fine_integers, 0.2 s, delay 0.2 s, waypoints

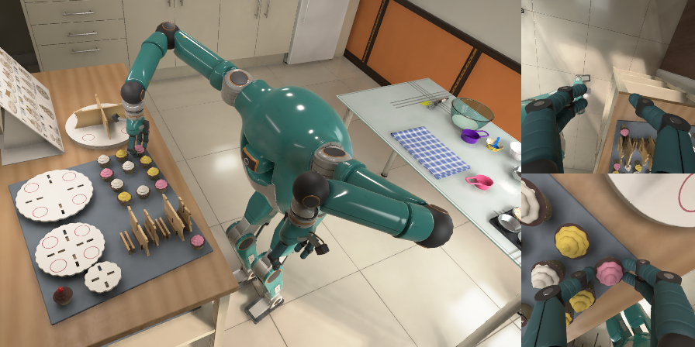R 408 -344 38, 1 0 -100, -73 -68 -1, 37, tips 0 -27 145, 12 27 146, -12 27 146. L 340 377 221, 0 1 -100, 100 0 0, 59, tips 0 39 146, 12 -38 146, -12 -38 146. Base. Camera 789 691 981, -51 -52 -69, -79 59 13
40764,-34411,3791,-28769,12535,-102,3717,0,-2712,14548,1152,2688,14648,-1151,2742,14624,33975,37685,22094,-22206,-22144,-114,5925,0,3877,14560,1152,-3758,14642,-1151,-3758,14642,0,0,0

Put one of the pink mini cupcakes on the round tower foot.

40774,-34611,4891,-28770,12535,-101,2267,0,-2440,14448,1151,2426,14595,-1151,2477,14571,33953,37627,22056,-22244,-22106,-154,5948,0,3957,14560,1151,-3794,14646,-1152,-3794,14645,22,10,-1
